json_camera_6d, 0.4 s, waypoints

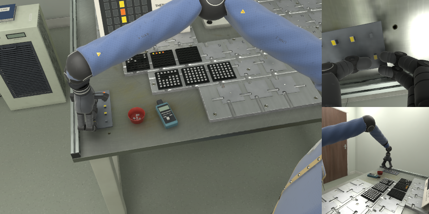R -261 56 1289, 4 64 77, -8 77 -63, 13, tips 0 -18 159, 15 17 160, -15 17 160. Base. Camera 1046, -3 -63 -77
{"arm": {"position": [-0.261, 0.056, 1.289], "rotation": [0.996, 0.040, -0.081, -0.082, 0.770, -0.632], "gripper": 0.013, "thumb": [0.000, -0.018, 0.159], "index": [0.015, 0.017, 0.160], "middle": [-0.015, 0.017, 0.160]}, "base": [0.000, 0.000, 0.000]}

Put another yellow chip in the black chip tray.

{"arm": {"position": [-0.261, 0.056, 1.289], "rotation": [0.996, 0.040, -0.080, -0.082, 0.771, -0.632], "gripper": 0.003, "thumb": [0.000, -0.012, 0.159], "index": [0.015, 0.012, 0.160], "middle": [-0.015, 0.012, 0.160]}, "base": [0.000, 0.000, 0.000]}
